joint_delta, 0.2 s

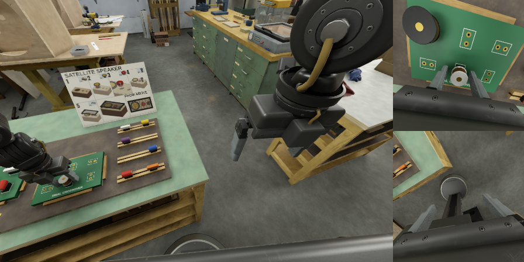R joints 139 29 -82 143 -66 49 -141, 277 -153 344, 0 0 -100, 0 -100 0, 110. L joints 109 70 -125 119 -72 -3 -28, 390 465 50, 0 0 -100, 26 -97 0, 50. Torso joints 811. Base. Camera 129 -6 584, 66 -5 -75, -8 -100 0

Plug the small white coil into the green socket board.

R499499498499499499497500 L499497500498500499499501
